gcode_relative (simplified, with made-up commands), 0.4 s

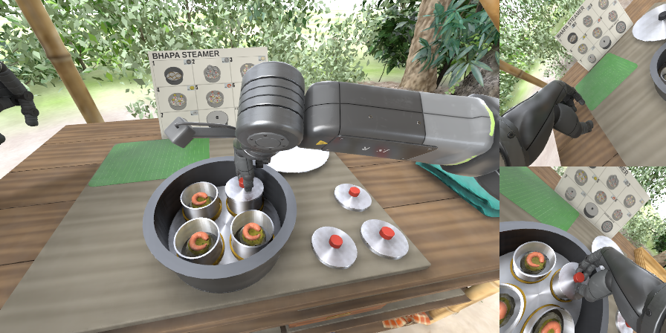R 488 37 100, 0 0 -100, 98 22 -1, 11, tips 15 31 124, 25 61 126, 6 53 125, -10 43 56, -22 42 51. L 439 388 243, 0 0 -100, -100 0 0, 23, tips 15 -21 125, 15 -74 125, 6 -43 74, -10 -40 66, -21 -39 59. Base. Camera 192 8 380, 77 6 -63, 6 -100 -1

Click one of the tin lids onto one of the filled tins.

T1 G91 G1 X0.1 Y-0.3 Z0.9 A0.0 B0.0 C0.0 S0.0
T2 G91 G1 X-0.8 Y-0.3 Z0.5 A0.0 B0.0 C0.0 S23.0
